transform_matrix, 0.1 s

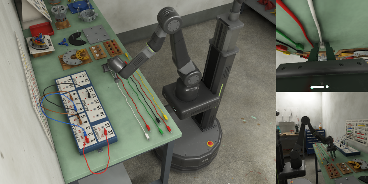R 485 -246 16, -1 -71 -71, 100 -2 0, 19. Base. Camera 826 958 1146, -27 -62 -74, -91 42 -1
matrix: 0.010 1.000 -0.012 0.485 0.708 -0.015 -0.706 -0.246 -0.706 -0.002 -0.708 0.016; gripper: 0.019
base: 0.000 0.000 0.000

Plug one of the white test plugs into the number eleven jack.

matrix: 0.019 1.000 -0.013 0.485 0.708 -0.022 -0.706 -0.246 -0.706 0.004 -0.708 0.016; gripper: 0.000
